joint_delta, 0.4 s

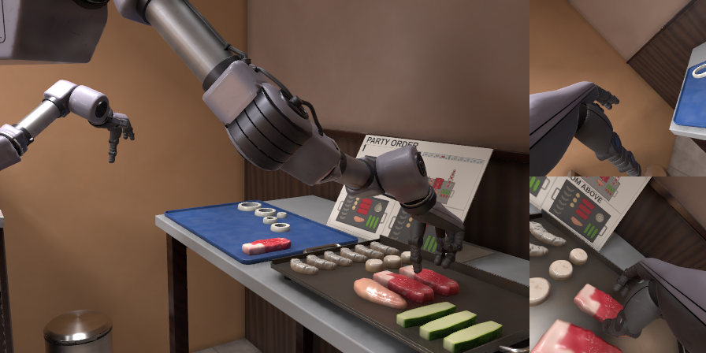R joints -10 46 79 26 -40 37, 407 -636 920, 0 0 -100, 85 -53 0, 50, tips 15 13 125, 23 78 125, 5 78 125, -11 40 66, -27 37 59. L joints -3 2 125 157 62 -166, 514 236 1088, 39 28 -88, -86 -23 -45, 96, tips 15 12 123, 26 -105 124, 5 -106 125, -16 -106 122, -40 -102 103. Torso joints 622. Base. Camera -604 -781 1261, 88 44 -17, 45 -89 0

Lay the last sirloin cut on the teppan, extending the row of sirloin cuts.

R492511513505495509497t499503500i500499500m500500500r500500500l500500500 L500500499500499500500 B500500500
